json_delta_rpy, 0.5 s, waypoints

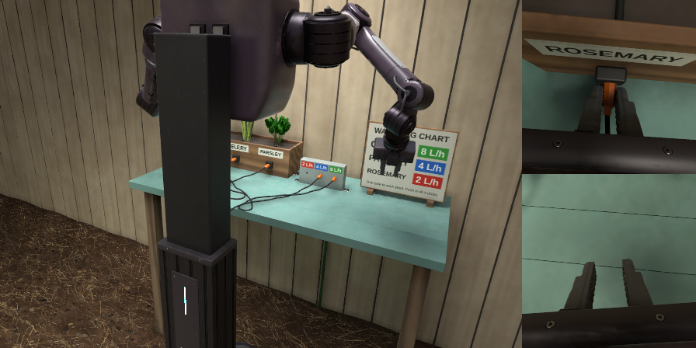R 386 -356 1020, 52 9 -85, 18 -98 0, 28. L 607 516 879, 52 0 -85, 1 -100 0, 13. Base. Camera -747 -494 1394, 83 43 -35, 47 -88 3

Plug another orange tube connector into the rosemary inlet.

{"right": {"position": {"x": -0.6, "y": -0.5, "z": 0.0}, "rotation": {"roll": 0.1, "pitch": 0.0, "yaw": 0.0}}, "left": {"position": {"x": -1.4, "y": -1.4, "z": 0.6}, "rotation": {"roll": -0.1, "pitch": 0.1, "yaw": -0.4}, "grip": 0.26}, "base": {"forward": -0.1, "left": 0.0, "turn_left": 0.0}}
